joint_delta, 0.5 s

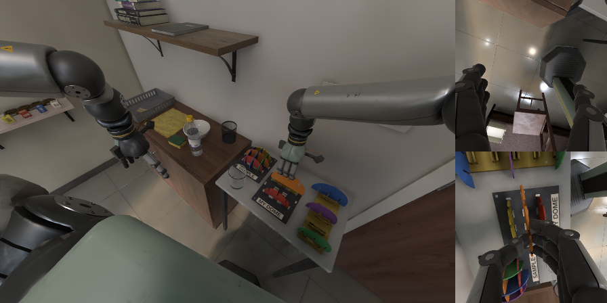R joints 114 -2 -131 77 -65 41 2, 542 -46 957, -19 -12 -97, -94 32 14, 0, tips 0 -9 144, 23 5 146, 0 6 146, -23 7 146. L joints 18 124 -12 142 -68 25 -131, 297 406 1053, 0 0 -100, 0 -100 0, 126, tips 0 76 145, 23 -74 147, 0 -74 147, -23 -74 147. Torso joints 737. Base. Camera 126 35 1463, 62 27 -74, 41 -91 0

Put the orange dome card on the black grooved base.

R443497520478487450496501t500522487i500485492m500491496r500488494 L502500499500500501500500 B500500500
